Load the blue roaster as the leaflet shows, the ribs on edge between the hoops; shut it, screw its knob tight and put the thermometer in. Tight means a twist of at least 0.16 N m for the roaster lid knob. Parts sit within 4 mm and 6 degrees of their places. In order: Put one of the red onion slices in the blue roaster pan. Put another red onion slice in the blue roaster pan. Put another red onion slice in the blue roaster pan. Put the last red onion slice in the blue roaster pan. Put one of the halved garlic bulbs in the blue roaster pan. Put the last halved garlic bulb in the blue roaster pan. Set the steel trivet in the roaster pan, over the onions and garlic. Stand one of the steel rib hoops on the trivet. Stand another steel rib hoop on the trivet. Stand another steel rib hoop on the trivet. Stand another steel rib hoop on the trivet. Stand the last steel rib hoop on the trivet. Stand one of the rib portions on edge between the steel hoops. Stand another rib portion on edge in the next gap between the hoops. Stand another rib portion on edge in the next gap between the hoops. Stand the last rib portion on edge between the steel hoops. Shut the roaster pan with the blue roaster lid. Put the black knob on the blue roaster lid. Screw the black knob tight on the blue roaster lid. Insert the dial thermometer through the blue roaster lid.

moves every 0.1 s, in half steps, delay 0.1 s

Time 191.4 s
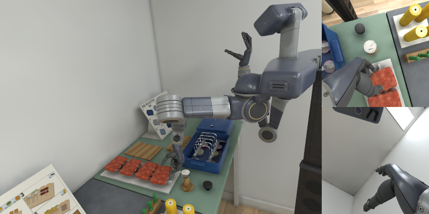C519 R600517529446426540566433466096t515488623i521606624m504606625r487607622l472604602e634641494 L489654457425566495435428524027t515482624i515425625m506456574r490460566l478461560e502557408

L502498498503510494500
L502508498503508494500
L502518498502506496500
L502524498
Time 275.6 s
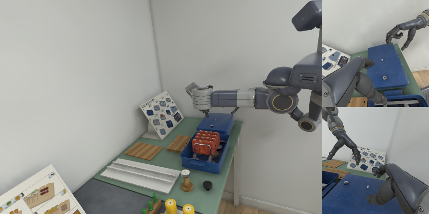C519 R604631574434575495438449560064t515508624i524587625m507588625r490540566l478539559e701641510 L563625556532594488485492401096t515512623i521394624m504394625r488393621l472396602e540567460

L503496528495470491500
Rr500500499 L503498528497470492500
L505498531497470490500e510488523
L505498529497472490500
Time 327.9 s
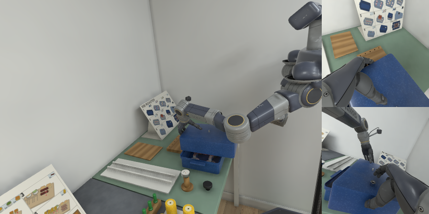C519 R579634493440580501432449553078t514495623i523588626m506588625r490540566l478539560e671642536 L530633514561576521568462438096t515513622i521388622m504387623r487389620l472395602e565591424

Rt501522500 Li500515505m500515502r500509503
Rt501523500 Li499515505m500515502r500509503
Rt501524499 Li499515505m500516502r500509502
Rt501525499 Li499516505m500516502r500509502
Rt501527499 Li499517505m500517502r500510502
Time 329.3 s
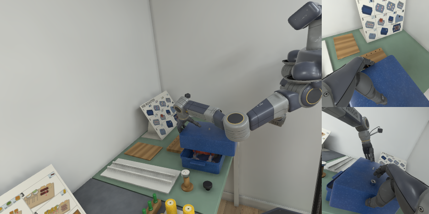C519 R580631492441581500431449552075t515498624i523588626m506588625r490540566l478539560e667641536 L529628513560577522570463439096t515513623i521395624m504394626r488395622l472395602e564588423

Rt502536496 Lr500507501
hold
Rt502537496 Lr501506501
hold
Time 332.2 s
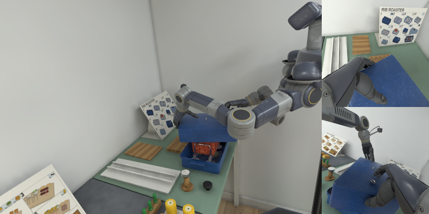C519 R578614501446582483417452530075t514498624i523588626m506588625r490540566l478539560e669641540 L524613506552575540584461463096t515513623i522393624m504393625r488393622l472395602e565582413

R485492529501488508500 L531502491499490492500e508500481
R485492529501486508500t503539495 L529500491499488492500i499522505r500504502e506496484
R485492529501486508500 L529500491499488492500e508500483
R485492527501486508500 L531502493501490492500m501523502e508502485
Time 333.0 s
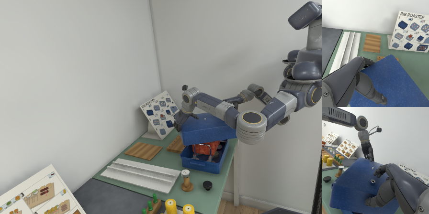C519 R577614509452582469413452507074t514499624i523588626m506588625r490540566l478539560e675642542 L523613499540575553591461486096t515513622i521393624m504392625r487393621l472395602e570581403

R482492522499486508500e492496523 L536500500501490492500m501525502r500505502
R482492520499486508500 L536500502503490492500
R482492518499486508500 L538502502501490494500
R480492516499486508500t503539495 L540502504501490494500
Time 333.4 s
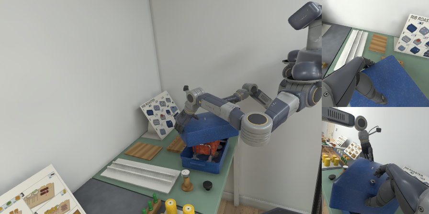C519 R576614513457582463412452496074t514499624i523588626m506588625r490540566l478539560e674641547 L523613496532575558592461499096t515512623i521395624m504394625r487394622l472395602e572581399

R480494516499486508500 L540502504503490492500
R480494516497484508500 L540502504503490492500r500503500e505498492
R480492514497484508500 L540502506503492492500e505494490
R481492512497486508500 L539500508503492492500e502498496
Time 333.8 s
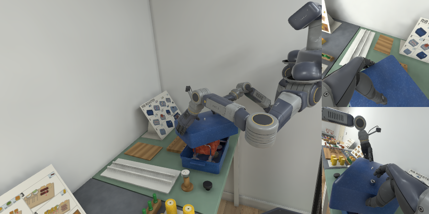C519 R574614517462582458414452485074t514499624i523588626m506588625r490540566l478539560e671639552 L524613492524575562592461511096t515512623i521395624m504394625r487395622l472395602e574580395

R481494508497484508500 L539500508503490492500m501522501r500502500e502498496
R481494508497484508500 L539500510503490494500e502500496
R479494508497484508500t504538496 L539500510503490494500r501501500
R479492506497484508500 L539500510505490492500
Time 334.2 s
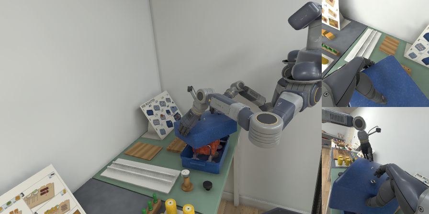C519 R571614520467582453417451473074t514499624i523588626m506588625r490540566l478539560e668636558 L525613489516575564589461524096t515512623i521395624m504394625r487395621l472395602e576579393

R481492504495484506500 L539500512505492492500
R481494504495484506500 L539500512505492494500i500522504r500500501
R480494502497484508500 L539500512505490494500m501521501
R480494500497484506500 L539500514505490494500i500521504
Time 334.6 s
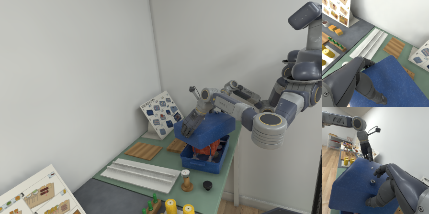C519 R569614523473582449421451463074t514499624i523588626m506588625r490540566l478539560e663632563 L527613486507575566585461535096t515512623i521396625m504395626r488394622l472395602e578579391

R480494498495484506500 L541500516505492494500i500520504r500499500
R480492498495484506500 L539500516504492496500i500518503m501519500r500499499e496492504
R480492496495482506500 L539500516504492496500e496494504
R481492494495482506500 L539500516505490494500i499517503m500518500
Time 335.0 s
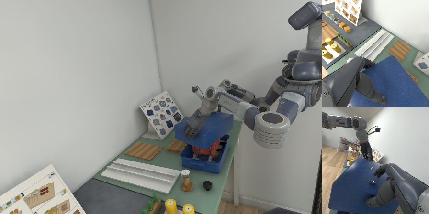C519 R566614526481582446426452453075t513498624i523588626m506588625r490540566l478539560e658628567 L529613484499575566580461546096t515512623i522396625m504396626r488394622l472395602e578577390

R481494494495484506500t505539496 L538500518505490494500i499516503
R481494492495484506500 L536498518504492496500i499515503m500517500
R481492490495482506500 L536498518506492497500i500514503m501517501
R481492490495482506500 L536498520506490497500i500513503m501516501
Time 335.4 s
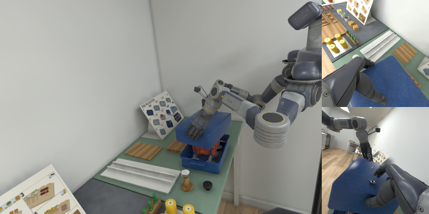C519 R563614529488582444433452444075t514498624i523588626m506588625r490540566l478539560e652622570 L532613482490575566573461556096t515512623i521396625m504396625r488394621l472395602e578577390

R481492490495482506500 L534500520504490496500i500512503
R481492488493482505500 L534500520504492496500i500512503m501516501
R483492486494486503500 L532498521506494497500i500511502m501516501e489496513
R486492484496488504500 L530498521506496499500m501516501
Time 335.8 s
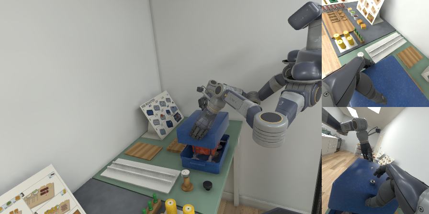C519 R559614530495581442440451436075t514499624i523588626m506588625r490540566l478539560e645617571 L534613481482575564565460565096t515512623i521395624m504394625r488394621l472395602e578577391

R490492483496490504500t504539495 L528498523504498498500i500511502
R494492481496492504500 L524498525504500496500i500510502m501516501
R494492481495496506500 L522498524
Li500510503
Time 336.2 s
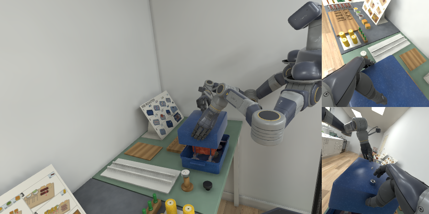C519 R558614531498582442444451433073t514500624i523588626m506588625r490540566l478539560e642614571 L536614480479575562561460568096t515512623i521393624m504393625r488393621l472395602e577576392

Lm501517502
hold
Rt505536496 Li500511503
R500492480 Li500511503m501519502r499501501
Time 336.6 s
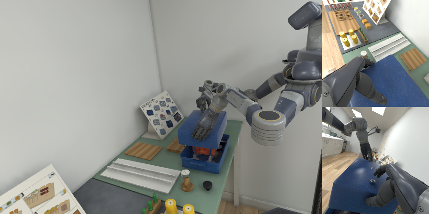C519 R558614531498582442444451433072t514501624i523588626m506588625r490540566l478539560e642614571 L536614480479575562561460568096t515513622i521392623m504392625r488392621l472395602e577576392

Li500511503
Li500511503
Rt504535496 Li500511503m500520502
Li500511503r500502501
Li500511503
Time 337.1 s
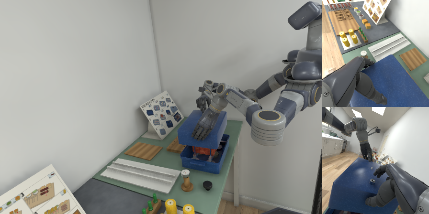C519 R558614531497582442444451433072t514501624i523588626m506588625r490540566l478539560e642614571 L536614480479575563561460568096t515513622i521392623m504392625r487392622l472395602e577576392

Rt504535497
Rt504534497 Lm501521502
hold
Lr501502500
hold
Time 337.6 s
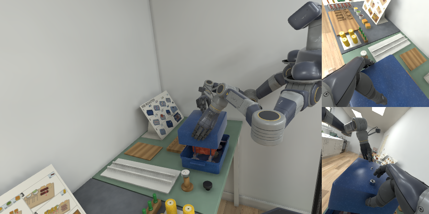C519 R558614531497582442444451433074t514499624i523588626m506588625r490540566l478539560e642614571 L536614480479575563561460568096t515513622i521392623m504392625r487393622l472395602e577576392

hold
Lr500502500
Lm501522501
hold
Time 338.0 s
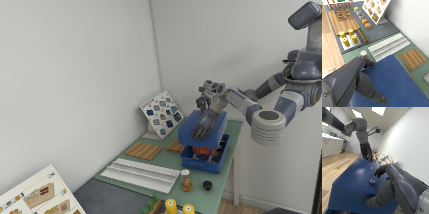C519 R558614531497582442444451433074t514499624i523588626m506588625r490540566l478539560e642614571 L536614480479575563561460568096t515513622i521392623m504392625r488393621l472395602e577576392

Lr500502501
hold
hold
Lm501522501
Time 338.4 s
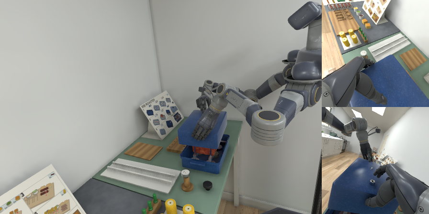C519 R558614531497582442444451433074t514499624i523588626m506588625r490540566l478539560e642614571 L536614480479575563561460568096t515513622i521392623m504393625r487393622l472395602e577576392

hold
hold
Li501510502m501523501
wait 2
Lm500523501r500503500
Li500509502
Lr500502500
hold
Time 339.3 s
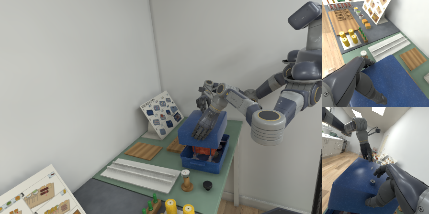C519 R558614531497582442444451433074t514499624i523588626m506588625r490540566l478539560e642614571 L536614480479575562561460568096t515512623i522393623m504393625r487394621l472395602e577576392

R500492482 L517494528
R501486488t504536497 L517488534r500502501
R502476496 L518482542m501524501
R502468504e493484509 L519474550
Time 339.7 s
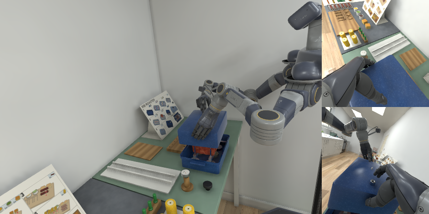C519 R558613532497582442444451433074t514499624i523588626m506588625r490540566l478539560e642613572 L536612481479575563562460568096t515512623i521393623m504393625r487393621l472395602e575575394

R503462512 L520468558i500508502
R504456521 L521460567
R503450526 L523454571e464472555
R503448528 L523450573
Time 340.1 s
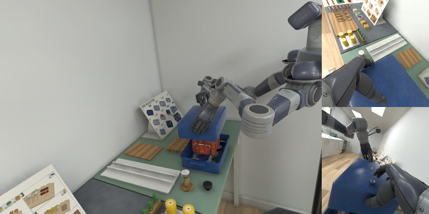C519 R559605540497582442444451433074t514499624i523588626m506588625r490540566l478539560e641607577 L537605489479575562561460568096t515512623i521392623m504393625r487393621l472395602e569570402

R505448529 L522450575
R505446529 L521450573
R503448524 L521452569m500525501
R502456518 L522458563
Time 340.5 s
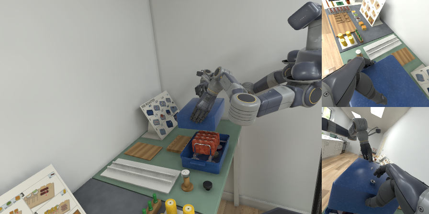C519 R560595551497581442444451433074t514499624i523588626m506588625r490540566l478539560e639600581 L538595500479575562561460568096t515512623i521392623m504393625r487393621l472395602e564564414

R501462512t504537496 L520466556e487478549
R500470504 L519474548
R499478494 L518480538r501502501
R497486486 L517486530i500507502
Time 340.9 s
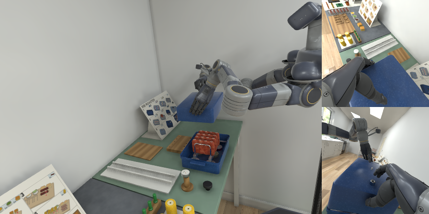C519 R561589558497582442444451433074t514499624i523588626m506588625r490540566l478539560e639595583 L539590507479576562561460568096t515512623i521392623m504393625r487393621l472395602e562560420

R496490479
R496492477496498504500 Lr500502501
Lm501525502
hold
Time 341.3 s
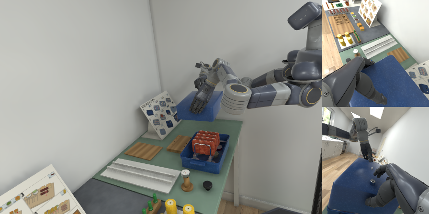C519 R561589558498581442444451433073t514500624i523588626m506588625r490540566l478539560e638594583 L539589507479575562561460568096t515512623i521392623m504393625r488393622l472395602e562559420

hold
Lm501526501
hold
hold
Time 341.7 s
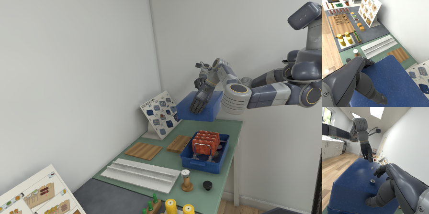C519 R561589558498582442444451433073t514500624i523588626m506588625r490540566l478539560e638594583 L539589507479575562561460568096t515512623i521392623m504393625r488393622l472395602e562559420

Lr500502500
hold
hold
Li501506502
hold
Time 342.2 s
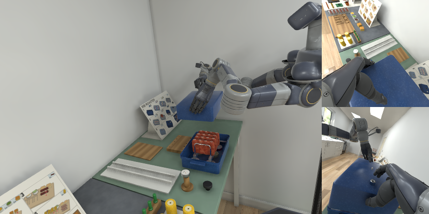C519 R561589558498582442444451433073t514500624i523588626m506588625r490540566l478539560e638594583 L539589507479575562561460568096t515512623i521392623m504393625r488393622l472395602e562559420

Lm501527500
hold
R497494476t504536497 L518498520
R497500470 L517504514
R496508459 L516512506
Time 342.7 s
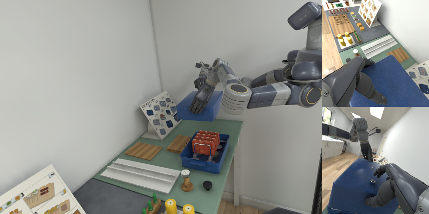C519 R561589558498581442444451433074t514499624i523588626m506588625r490540566l478539560e638595583 L539589507479575562562460568096t515512623i521392623m504393625r488393622l472395602e562560419

R495518449 L515520495
R496526441494500503500 L513526487
R495534435e506540481 L514534479
R495540429e501524488 L515540473506508499500e516530457
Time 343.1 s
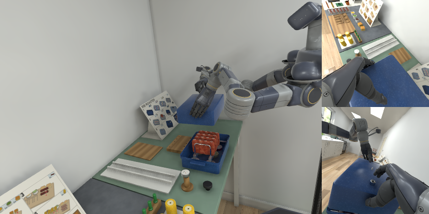C519 R560595551498581442444451433075t514499624i523588626m506588625r490540566l478539560e640602580 L538595501479575562562460568096t515512623i521392623m504393625r488393621l472395602e565565412

R496542425e507544473 L513544469e521530454
R498542425493502505500t504537496 L513544469504508498500m501527500
R498542425 L515544471i500505501
R497540429t504537496 L515542475i500505501r499502501
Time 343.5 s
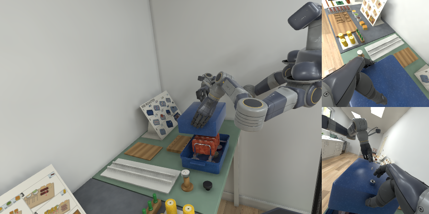C519 R560606540497581441444450434074t514499624i523588626m506588625r490540566l478539560e643611576 L538605489480576562562461568096t515512623i521392623m504393625r488393621l472395602e571571399

R498544439 L514544483
R497542449t504537496 L515546493e521528476
R498542462 L515546508
R499540472 L518544518
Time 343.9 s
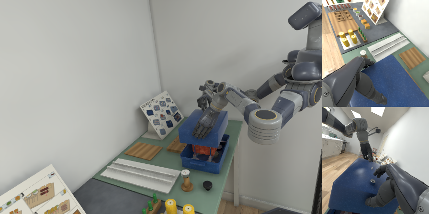C519 R559616532497581441444450434073t514500624i523588626m506588625r490540566l478539560e645616571 L537615481480576562562461568096t515512623i521392623m504393625r487393622l472395602e577577392

R500532476 L518536522
R500520478 L518524524m501528500r500502500
R500508478
L517500526
